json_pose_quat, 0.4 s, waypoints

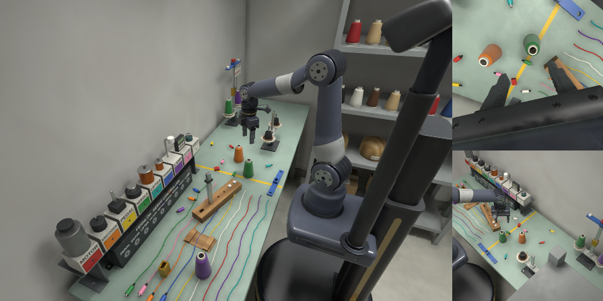R 430 -147 228, 0 0 -100, -71 70 0, 64. Base. Camera 125 785 830, 34 -75 -57, -92 -40 -2
{"arm": {"position": [0.430, -0.147, 0.228], "rotation": [0.000, 0.384, -0.923, 0.002], "gripper": 0.064}, "base": [0.000, 0.000, 0.000]}

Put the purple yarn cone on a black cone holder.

{"arm": {"position": [0.440, 0.005, 0.228], "rotation": [-0.001, 0.384, -0.923, -0.001]}}
